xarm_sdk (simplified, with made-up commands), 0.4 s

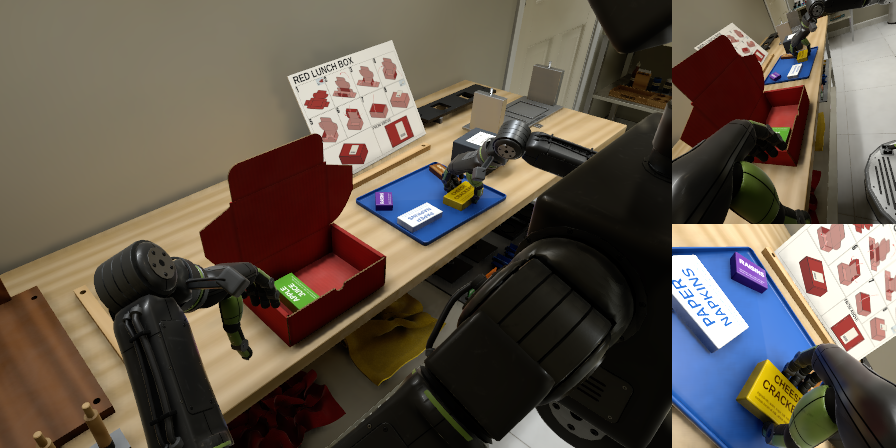R 502 -396 823, 4 -24 -97, 99 10 2, 50, tips 16 15 124, 21 79 125, 4 79 125, -13 79 122, -27 77 109. L 379 290 961, -18 -20 -96, -51 85 -8, 75, tips 15 -1 124, 21 -92 125, 4 -91 125, -12 -92 122, -27 -93 108. Base. Camera -67 532 1482, 61 -54 -58, -68 -74 -3
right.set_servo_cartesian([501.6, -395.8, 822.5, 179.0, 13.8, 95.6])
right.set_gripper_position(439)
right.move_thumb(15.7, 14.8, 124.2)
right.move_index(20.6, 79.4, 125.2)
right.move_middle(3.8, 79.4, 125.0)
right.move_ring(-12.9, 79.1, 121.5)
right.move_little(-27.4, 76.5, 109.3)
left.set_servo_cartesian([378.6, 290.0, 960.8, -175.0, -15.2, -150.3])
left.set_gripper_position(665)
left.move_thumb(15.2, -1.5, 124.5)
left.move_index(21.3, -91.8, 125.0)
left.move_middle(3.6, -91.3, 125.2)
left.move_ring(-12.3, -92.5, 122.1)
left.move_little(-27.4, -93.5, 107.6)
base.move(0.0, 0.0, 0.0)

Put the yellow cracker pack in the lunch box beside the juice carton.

right.set_servo_cartesian([501.7, -395.5, 832.4, 178.9, 13.8, 95.6])
right.set_gripper_position(307)
right.move_thumb(15.6, 31.6, 121.4)
right.move_index(20.5, 69.0, 124.2)
right.move_middle(3.9, 72.9, 124.0)
right.move_ring(-12.6, 76.9, 121.8)
right.move_little(-27.4, 75.0, 109.3)
left.set_servo_cartesian([378.6, 289.9, 960.8, -174.9, -15.2, -150.3])
left.set_gripper_position(660)
left.move_thumb(15.2, -2.3, 124.0)
left.move_middle(3.6, -91.4, 125.2)
left.move_ring(-13.1, -92.4, 121.9)
left.move_little(-27.4, -93.2, 108.5)
base.move(0.0, 0.2, 0.0)
